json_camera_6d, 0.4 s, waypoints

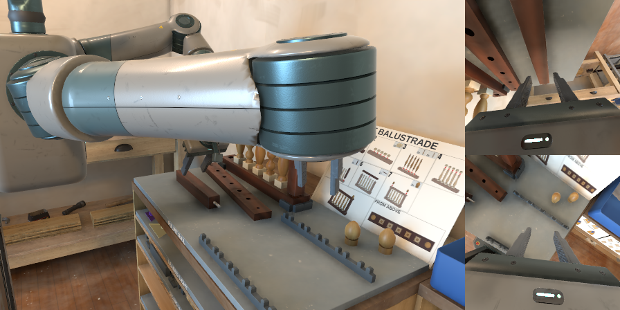R 180 60 754, 12 86 49, 82 20 -54, 60. L -127 47 1177, -34 56 76, -87 13 -48, 58. Base. Camera 497, 3 -95 -30
{"right": {"position": [0.180, 0.060, 0.754], "rotation": [0.562, -0.470, 0.681, 0.818, 0.195, -0.540], "gripper": 0.060}, "left": {"position": [-0.127, 0.047, 1.177], "rotation": [0.362, 0.822, -0.439, -0.868, 0.125, -0.480], "gripper": 0.058}, "base": [0.000, 0.000, 0.000]}

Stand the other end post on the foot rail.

{"right": {"position": [0.180, 0.060, 0.754], "rotation": [0.562, -0.470, 0.681, 0.818, 0.196, -0.540], "gripper": 0.060}, "left": {"position": [-0.129, 0.098, 1.195], "rotation": [0.363, 0.822, -0.439, -0.868, 0.126, -0.481], "gripper": 0.058}, "base": [0.000, 0.000, 0.000]}
